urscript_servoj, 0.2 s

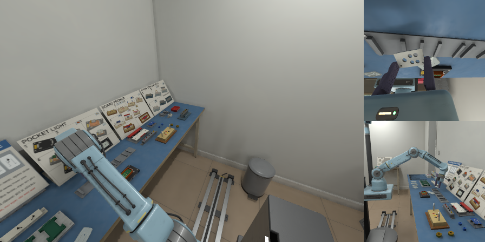R joints 5 55 -12 68 -21 83 123, 650 -134 64, -24 -7 -97, 33 -94 -1, 55. Torso joints 481. Base. Camera -20 104 691, 38 -76 -52, -90 -44 0
servoj([0.0822, 0.9676, -0.2095, 1.1879, -0.3629, 1.4442, 2.1460])
rq_move(62)
set_torso([0.481])
set_base([0.000, 0.000, 0.0000])

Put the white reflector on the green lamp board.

servoj([0.1270, 0.8957, -0.1115, 1.3168, -0.4046, 1.2574, 1.9876])
rq_move(96)
set_torso([0.480])
